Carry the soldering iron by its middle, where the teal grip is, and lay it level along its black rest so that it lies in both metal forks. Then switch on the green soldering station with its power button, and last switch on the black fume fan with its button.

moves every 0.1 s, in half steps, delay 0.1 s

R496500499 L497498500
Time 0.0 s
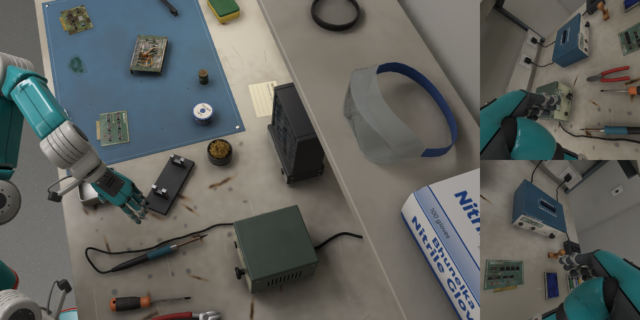C559 R438709286500600500588500452063t510492581i514569582m503570583r492570580l481569568e388679253 L442708349500600500412500548063t510508581i514431582m503430583r492430580l481431568e391676398

R496504499 L497504500
R498514499e506520499 L496516499e510526503
R498530499e506538499 L497530497e515548504
R498544499e507550498 L498542499e513558503
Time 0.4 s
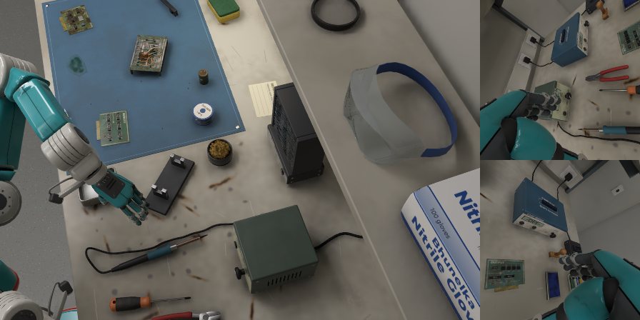C559 R438711286500600500588500452063t510492581i514569582m503570583r492570580l481569568e388680253 L442711349500600500412500548063t510508581i514431582m503430583r492430580l481431568e391678399

R497554497e508554496 L498552499e510558503
R496552499e508552496 L496552499e509554502
R496544499e507548498 L496542499e507548501
R497540500e507546498 L497540500e506546499
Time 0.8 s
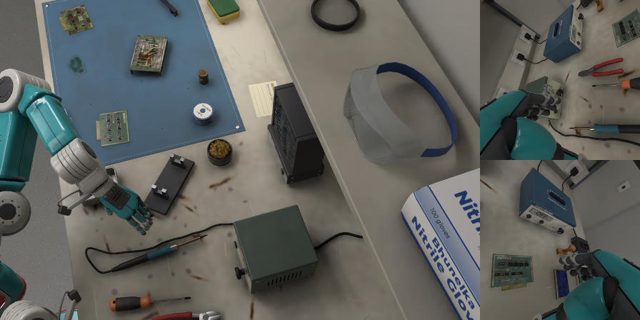C559 R438722286500600500588500452063t510492581i514569582m503570583r492570580l481569568e390691252 L442722349500600500412500548063t510508581i514431582m503430583r492430580l481431568e393690399

R497538500e507544498 L497540500e506546499
R497538500e507544498 L497538500e506546499
R496538499e507544498 L496538499e506546499
R496538499e507544498 L494538501e504546498
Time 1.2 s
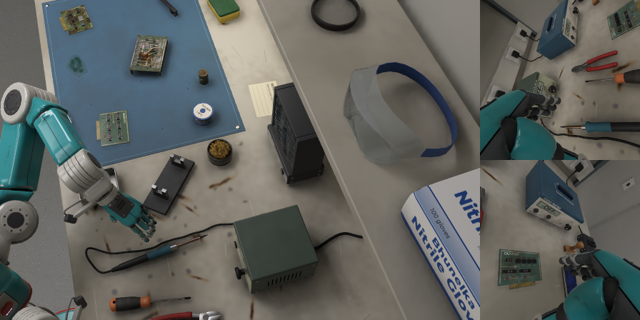C559 R438731286500600500588500452063t510492581i514569582m503570583r492570580l481569568e391701252 L442731349500600500412500548063t510508581i514431582m503430583r492430580l481431568e393700400

R496530499e506540499 L496530502e504544498
R496516499e504528501 L497516500e506534499
Le506516499
R497498500 L496498499
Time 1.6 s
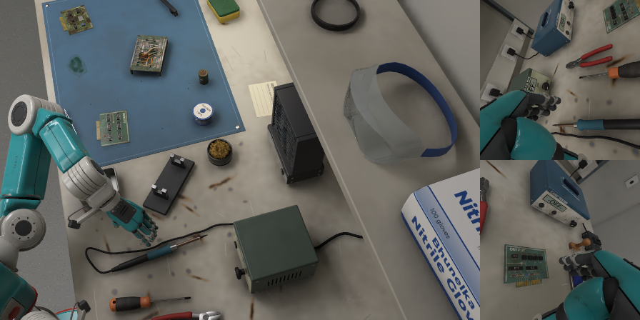C559 R438736286500600500588500452063t510492581i514569582m503570583r492570580l481569568e392709251 L442736349500600500412500548063t510508581i514431582m503430583r492430580l481431568e393709399

hold
hold
hold
L504496498501524498500t500488501i500512501m500512500r500512500l500509504
R496500499 L511494499501548498500
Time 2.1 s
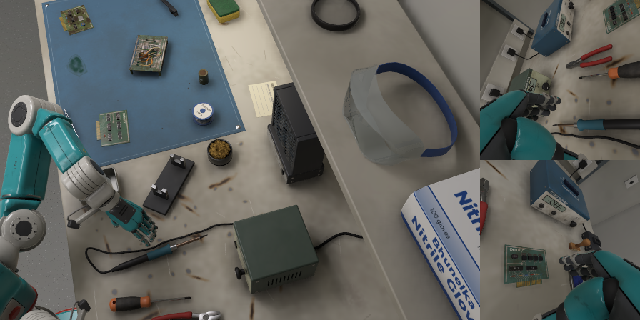C559 R438736286500600500588500452063t510492581i514569582m503570583r492570580l481569568e392709251 L442736349500600500412500548063t510508581i514431582m503430583r492430580l481431568e393709399

L518510497501560498500t500488500i500512500m500512500r500511500l500509504
L522530495501564498500t500497500i500499500m500501500
L522548495503562497500t501481497i500509499m500506499r500505500l500505501
L521558496503556497500t500491500i500503500m500502500
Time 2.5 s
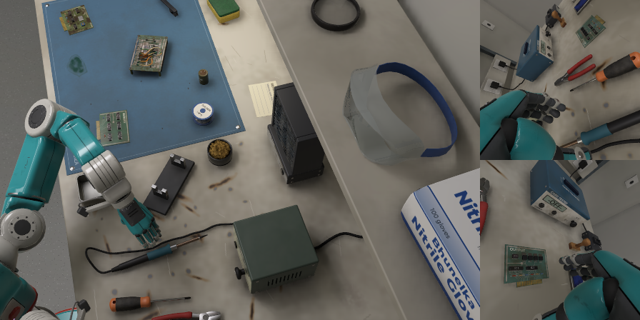C559 R438736286500600500588500452063t510492581i514569582m503570583r492570580l481569568e392709251 L446738348501600500438500579042t510495582i514443583m503443583r492442580l481441572e400716400

L513554497501538498500t502475494i500514498m500508499
L504542498501522498500t500502500i500502500m500501500
L498522499t499510501i500498500
L498506499
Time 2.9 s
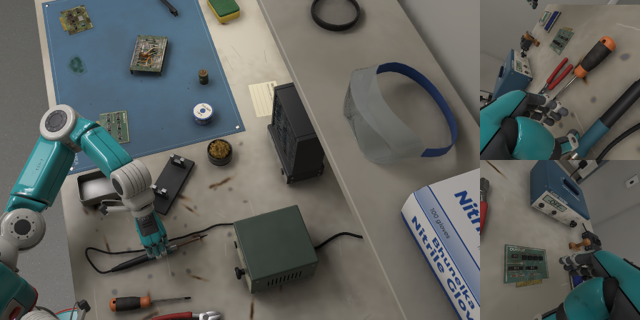C559 R438736286500600500588500452063t510492581i514569582m503570583r492570580l481569568e392709251 L450749348502600501464500593016t511477580i514452582m503448582r492446580l481445573e405720400

Li500496500
hold
hold
hold
L494498501
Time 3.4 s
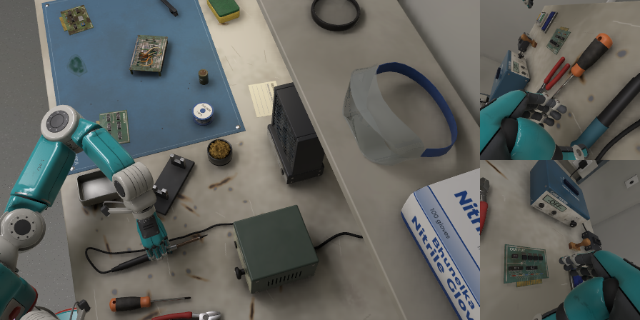C559 R438736286500600500588500452063t510492581i514569582m503570583r492570580l481569568e392709251 L450750348502600501465500594036t509492582i514446583m503446582r492446580l481445572e405720400

hold
L496498499
hold
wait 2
L497526500t501499500i500501500m500501500r500501500l500501500
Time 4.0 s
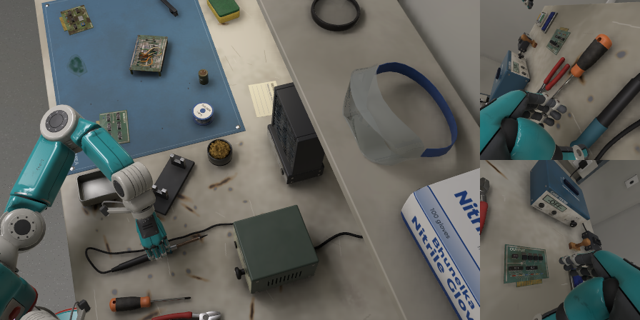C559 R438736286500600500588500452063t510492581i514569582m503570583r492570580l481569568e392709251 L450750348502600501465500594036t509492582i514446583m503446582r492446580l481445572e405720400

L499552502498502499500t501495500i500504500m500504500r500504500l500504500
L500552500t501493499i500503500m500501500
L498540499t500496500i500504500m500504500r500504500
L497524500t500494500i500507500m500507501r500506500l500506500
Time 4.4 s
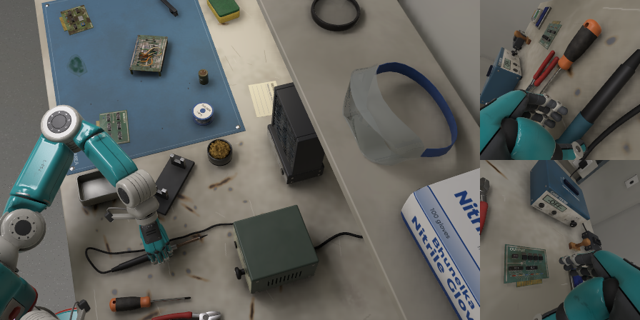C559 R438736286500600500588500452063t510492581i514569582m503570583r492570580l481569568e392709251 L450759348503600501466500594028t510487582i514449583m503448582r492449580l481448573e405720400

L497510500t500495499i500504499m500502500
L497502500t500496500i500504500m500503500r500504500l501503500
Lt500495500i500505500m500506500r500505500l501505500
Lt500496500i500503500m500505500
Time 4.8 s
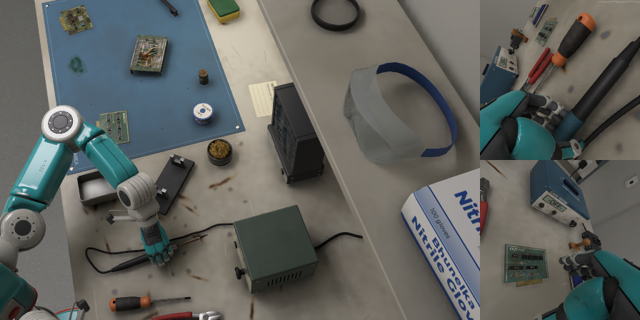C559 R437736286500600500588500452063t510492581i514569582m503570583r492570580l481569568e392709251 L450761348503600501465500594022t510486582i514455582m503453583r492455580l482453573e405720400

Lt500495500i500504500m500505500
Lt500496500i500501500m500501500r500505500l500505499
Lt500490498i500504499m500502499r500505500l500505499
Lt500494499i500501500m500501500r500500499l500500499
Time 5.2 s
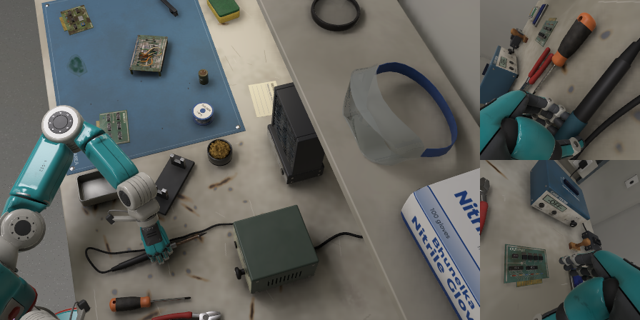C559 R438736286500600500588500452063t510492581i514569582m503570583r492570580l481569568e392709251 L450761348503600501465500594017t510485583i514458583m503458583r492460581l482459572e405720400

L498498499t500491498i500503499m500502499r500504500l500503500
L498480499t501485496i500505499m500503499r500502499
L497458500500498500500t501481493i499508497m500504498r500502499
L497440510500490500500t501482494r501503499
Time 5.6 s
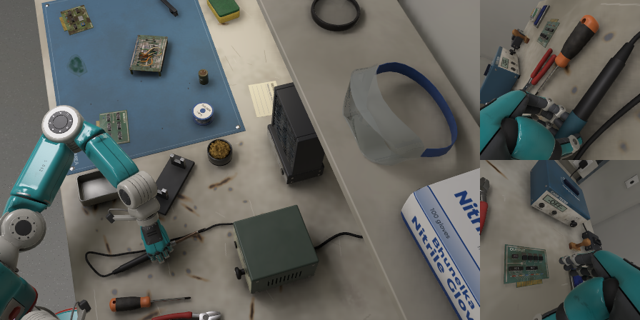C559 R438736286500600500588500452063t510492581i514569582m503570583r492570580l481569568e392709251 L450759348503600501465500594013t511482582i514459583m503459582r491461581l482462572e405720400

L498434519502480501500i499509497m500504499
L499450520503464503500r500502499
L502470517503448503500r500502499
L502482517503440505500
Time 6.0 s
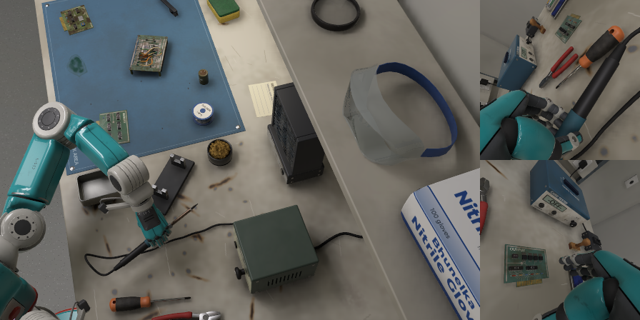C559 R438736286500600500588500452063t510492581i514569582m503570583r492570580l481569568e392709251 L451748352501600503447498585012t512481582i513458583m502459583r492461580l482463572e402717400

L501486518503438505500t500485495r500501500
L501488518502438504500t499486495i501509497
L501490518502438504500t499487496
L499492520501438506500i500508498
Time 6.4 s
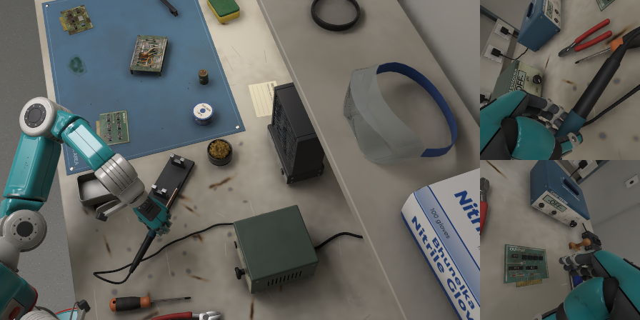C559 R438736286500600500588500452063t510492581i514569582m503570583r492570580l481569568e392709251 L451745356496600504415494553012t511481582i514458583m502459583r491461580l482463572e398712400

L499494520501438506500t499488496m501503499r501502499
L501494521501438506500i499507498
L501494521498438506500t499489497i500507498
L500494523498440506500t499490497i500506498m500503499r500501500
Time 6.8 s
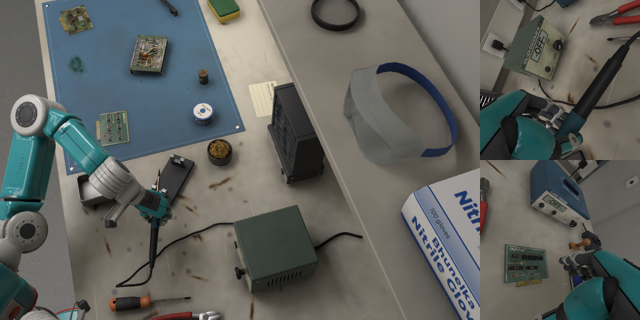C559 R438736286500600500588500452063t510492581i514569582m503570583r492570580l481569568e392709251 L452744360490599501401490510013t511481582i513458583m503459583r492461580l482463572e396706397

L500494523499440504500
L501496524499438504500i500506498e514484488
L501498524496438505500r500502499
L501498524496438505500t500488496i500507498
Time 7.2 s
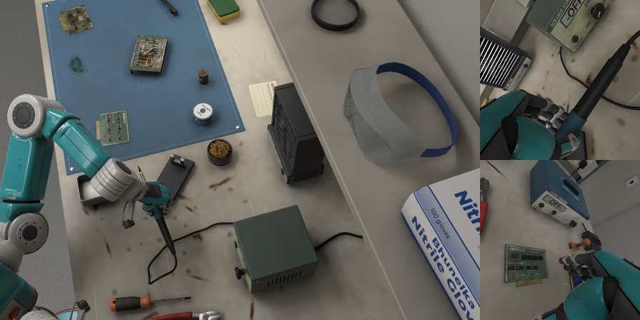C559 R438736286500600500588500452063t510492581i514569582m503570583r492570580l481569568e392709251 L453743365487599494407486466013t511481582i513458583m503459583r492461581l482463572e397701395

L500498526496438505500t500487496m500504498
L500498526496440502500t500486496i500508498
L499498527496440502500t500486495i500508497
L499498527496438502500
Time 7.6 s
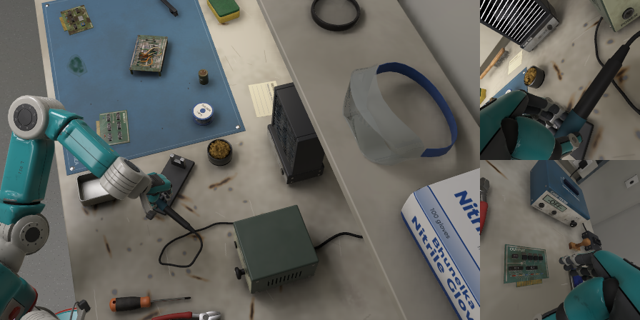C559 R438736286500600500588500452063t510492581i514569582m503570583r492570580l481569568e392709251 L453743370489598485431482430012t511481582i514458583m503459582r492461580l482463572e399698392

L500498526494438501500t500487496
L498498524494440501500t500486496
L497500526496440499500t501484494i500509497
L499500527496438499500t501483494m500504498
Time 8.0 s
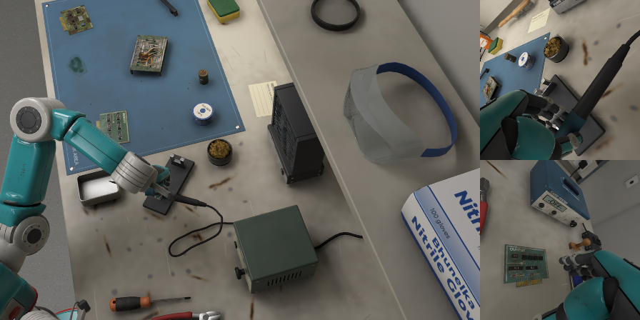C559 R438736286500600500588500452063t510492581i514569582m503570583r492570580l481569568e392709251 L454743376496597478470478407012t511481582i514458583m503459582r492461580l482463572e401696390

L499500527494438498500t501484494
L499500527494440498500
L498500524497440497500
L498502524497438497500
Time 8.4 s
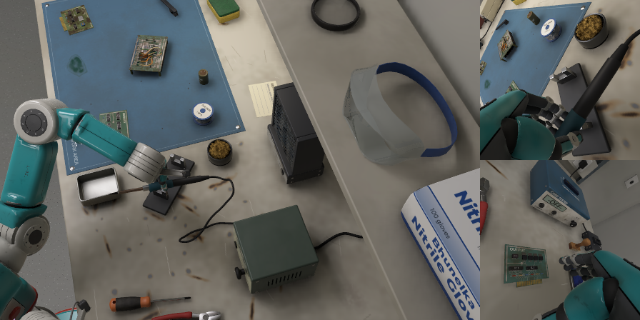C559 R438736286500600500588500452063t510492581i514569582m503570583r492570580l481569568e392709251 L455744381508596475513474404012t512481582i514458583m502459582r492461580l482463572e403695388

L498504524495438496500
L498504524495440496500
L498502524497440495500
L497504523499440494500
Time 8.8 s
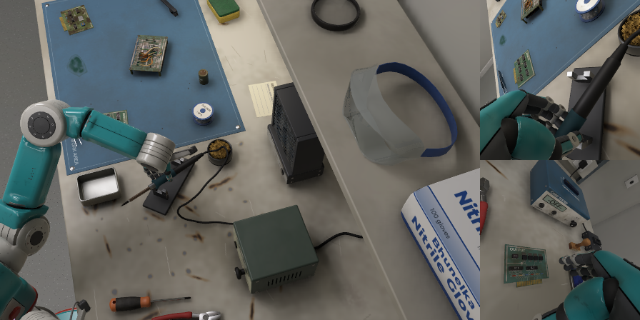C559 R438736286500600500588500452063t510492581i514569582m503570583r492570580l481569568e392709251 L455745387521595479553470421012t512481582i514458583m502459582r492461580l482463572e406695387

L498506522499440494500
L498508519498446496500
L497510516498454496500
L497506510500474497500
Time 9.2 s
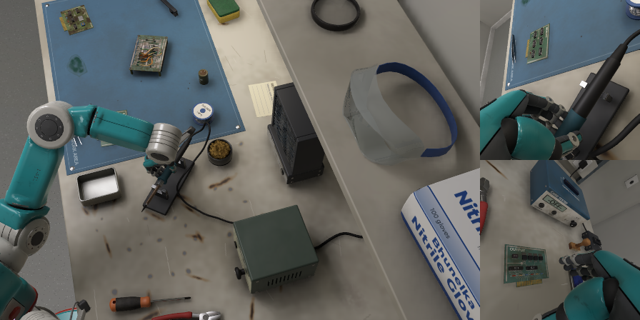C559 R438736286500600500588500452063t510492581i514569582m503570583r492570580l481569568e391709251 L456746392531594489580467449012t512481582i514458583m502459582r492461580l482463572e408696387

hold
Lt499484495i499510497
L497498497500500500500
hold
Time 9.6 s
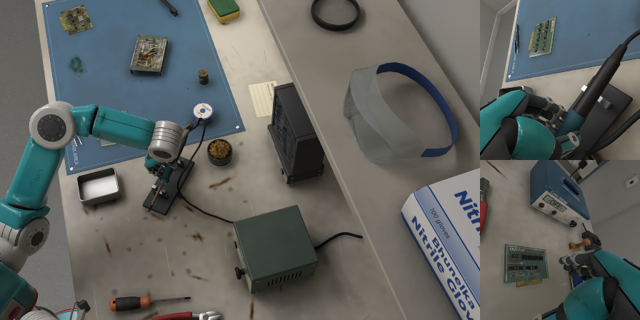C559 R438736286500600500588500452063t510492581i514569582m503570583r492570580l481569568e391709251 L456747393533594491583467456012t512481582i514458583m502459582r492461580l482463572e409697387

hold
Lt499486495i500509497
L496498499501500498500t498489497i500507498m501503499r500501500
L490504500507510495500t498491497e497492495
L486512499511518493500
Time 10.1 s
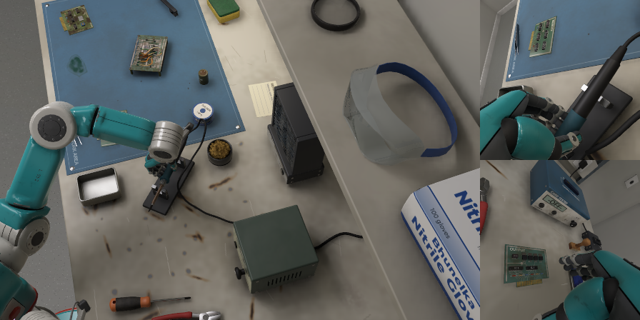C559 R438736286500600500588500452063t510492581i514569582m503570583r492570580l481569568e391709251 L456747393533594491583467456012t512481582i513458583m502459582r492461580l482463572e409697387

L488520498509516495500i500506498
L494526498t499489497i500506498
L497524500t500485495i500508497r500502499
L497516500t500487496i500507498
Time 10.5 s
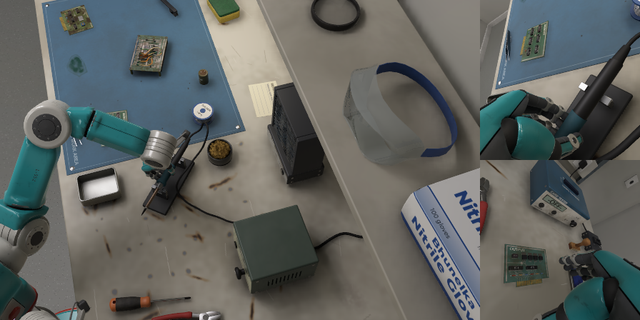C559 R438736286500600500588500452063t510492581i514569582m503570583r492570580l481569568e392709251 L455751392535593493577467446013t511482582i513458583m503459582r492461580l482463572e407696387

L496508499t500495499i500503500m500501500r500501500
Lt500502500i500499500m500499500r500499500l500499500
Lt500504500i500497500m500497500r500496500l500497500
L498500499t499505500i500495500m500495500r500495500l500495500
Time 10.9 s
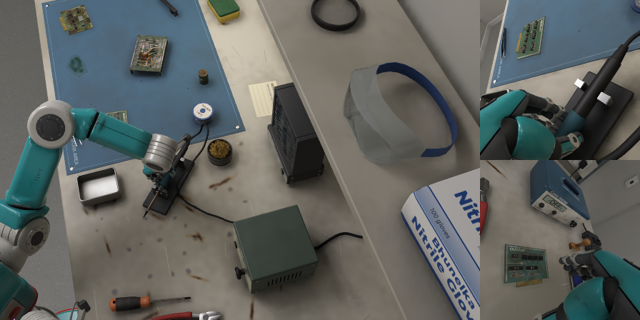C559 R438736286500600500588500452063t510492581i514569582m503570583r492570580l481569568e391709251 L455754393535593493577467446014t512482582i513457583m503459583r491461580l482463572e408696387

Lt499505500i500494500m500494500r500491500l500489500
Lt499503500i500496500
Lt499501500l500492500
hold
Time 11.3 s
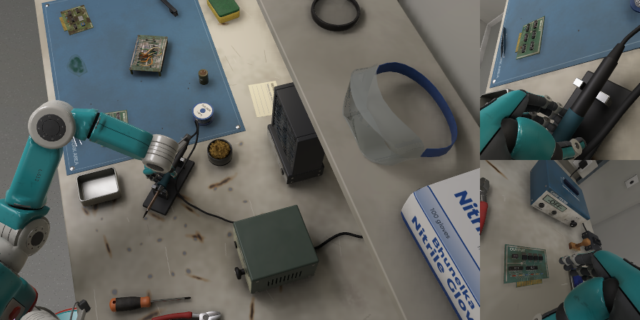C559 R438736286500600500588500452063t510492581i514569582m503570583r492570580l481569568e392709251 L455754392535593493577467446025t511487582i513451583m503453583r491453580l482453572e408697387

Lt499501500i500499500m500498500r500499500l500497500
L493484499502504501500t500504500i500496500m500495500r500496500l500495500
L491462498502512504500
L495452493505534509500t500503500
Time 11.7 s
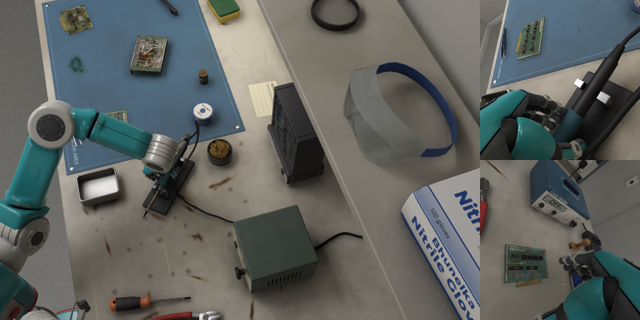C559 R438736286500600500588500452063t510492581i514569582m503570583r492570580l481569568e392709251 L455753393535593493577467445028t510488582i513450583m503450583r491450580l482448572e407696387

L501454486509560518500
L508462478515576523500e509498495
L512470469519582521500e514502496
L516478461521582515500
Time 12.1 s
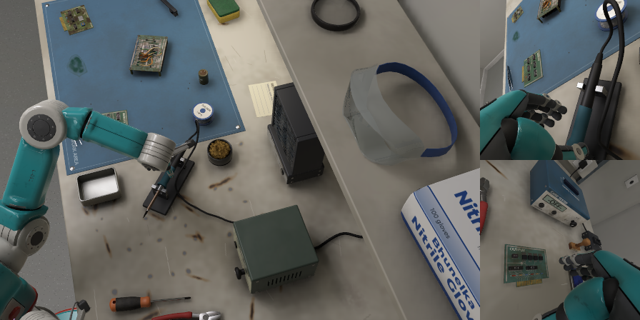C559 R438736286500600500588500452063t510492581i514569582m503570583r492570580l481569568e392709251 L455744390520597489553480418034t510491582i513447583m503447583r491447580l482445572e407694386

L519484454523582513500e518500491
L523490446525582510500e523504490
L528496440526580506500e525500484
L528502433527580501500e528502484
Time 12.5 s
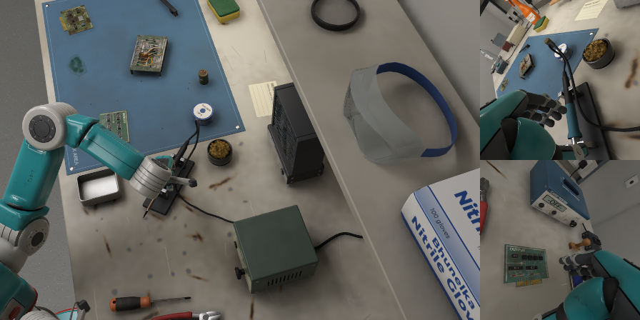C559 R438736286500600500588500452063t510492581i514569582m503570583r492570580l481569568e392709251 L459741380506600499497499400034t510491582i513447583m503447583r491447580l482445572e409694384

L531508427528582497500e531510487
L533518424528580491500
L534528420524580489500
L533540421521578486500
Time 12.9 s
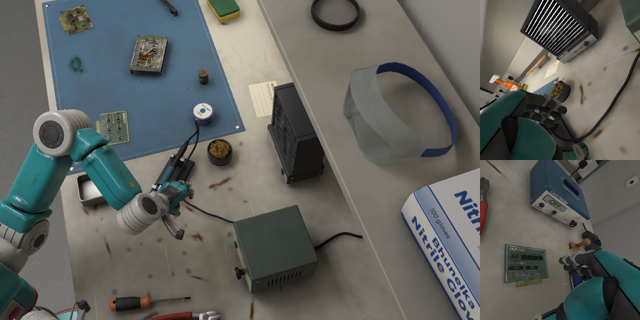C559 R438736286500600500588500452063t510492581i514569582m503570583r492570580l481569568e392709251 L467743366512598516442519421034t510491582i513447583m503447583r491447580l482445572e415694381

L532552425518572484500
L525556440511554486500
L514550460506532492500
L506532479501514496500
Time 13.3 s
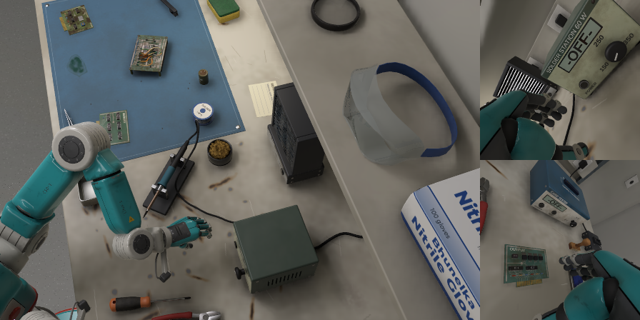C559 R438736286500600500588500452063t510492581i514569582m503570583r492570580l481569568e392709251 L474753350530594518414535463034t510491582i513447583m503447583r491447580l482445572e423697375

hold
hold
L497498500500500500500
L497498500
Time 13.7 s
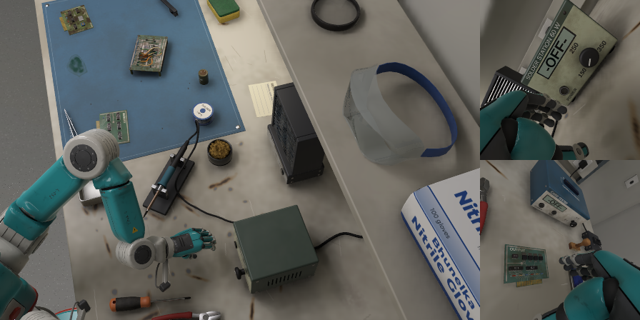C559 R438736286500600500588500452063t510492581i514569582m503570583r492570580l481569568e392709251 L475757347533593517413537468034t510491582i513447583m503447583r491447580l482445572e426700374

Lt501500500i500499500
Lt514492500i501494500m499495501r500498500
Lt530478493i502478496m499485502r500492500l499497499
Lt535463482i503465486m500465495r499479498l496491497
Lt522454472i503465481m500462488r498466490l493480490
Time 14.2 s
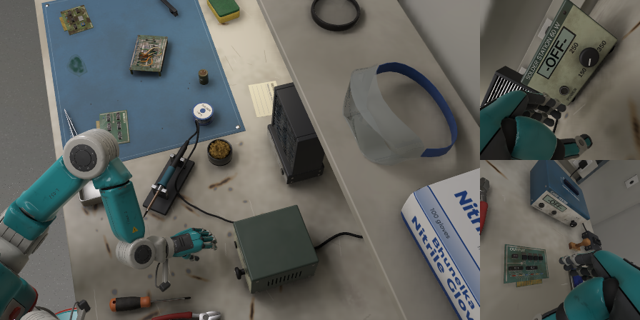C559 R438736286500600500588500452063t510492581i514569582m503570583r492570580l481569568e392709251 L476757347533593517412537469034t523485582i514440583m502442584r491445580l482445572e426700374

Lt498457471i502479485m501471487r498469488l493479488
Lt490473481r498481489
Lt492489492i501500500m500494495
Lt495498500i501504504m500506504r499498498l499497497
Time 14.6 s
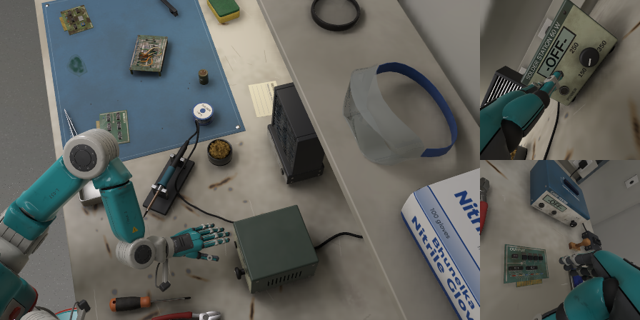C559 R438736286500600500588500452063t510492581i514569582m503570583r492570580l481569568e392709251 L476757347533593517412537468020t542436552i517407566m503404572r489410570l475423561e426700374

Lt496505507i501510509m500540512r501521511l501507505
Lt492510510i502513510m500567494r504556504l505535509
Lt486513510i501514509m501562467r505566477l511553492
Lt488511506r503545460l510545473
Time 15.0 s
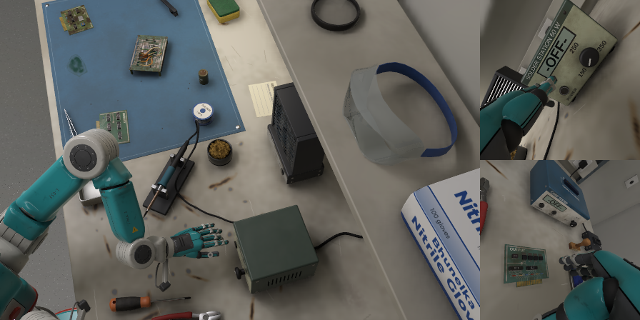C559 R438736286500600500588500452063t510492581i514569582m503570583r492570580l481569568e392709251 L476757347533593517412537468000t535437556i518415573m504439583r490430579l476431566e426700374

Lt491506503i500506503l508522468
Lt496502500i500504502l504503481
Lt499502501m500500496
L502502501i500502501m500499497l500500498
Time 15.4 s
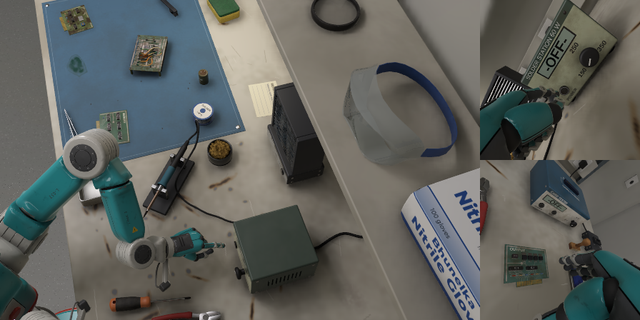C559 R438736286500600500588500452063t510492581i514569582m503570583r492570580l481569568e392709251 L476757347533593517412537468000t522447562i519425579m504475545r493475540l485476538e426700374

L516512505t500501500l500500499
L529520508
L531514509t499500500
L522502508
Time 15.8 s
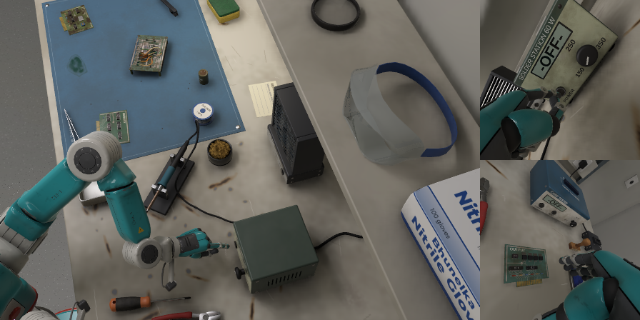C559 R438736286500600500588500452063t510492581i514569582m503570583r492570580l481569568e392709251 L479760348533593517412537468000t522448562i519427580m504474543r493475539l485475536e428702373

L510498503
L497498500
L478498495
L468496492
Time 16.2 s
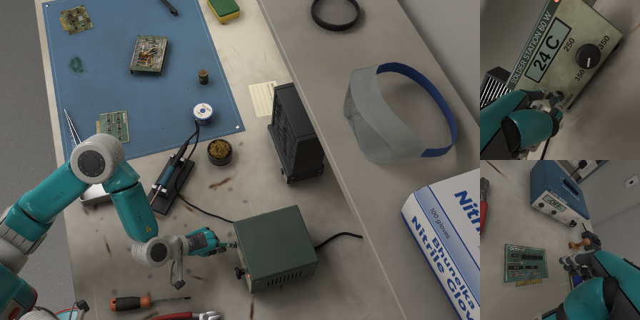C559 R437736286500600500588500452063t510492581i514569582m503570583r492570580l481569568e392709251 L482760349533593517413537469000t521448562i518431581m504474542r493475539l485475536e429703373

L477496494
L488496498
hold
hold
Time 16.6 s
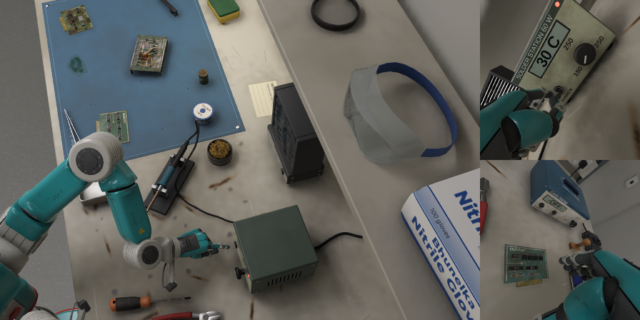C559 R438736286500600500588500452063t510492581i514569582m503570583r492570580l481569568e392709251 L478760348533593517413537468000t521448562i519428580m504474542r493475539l485475536e428702373

L473496496e497490495
L456492500
L483488537
L524486576
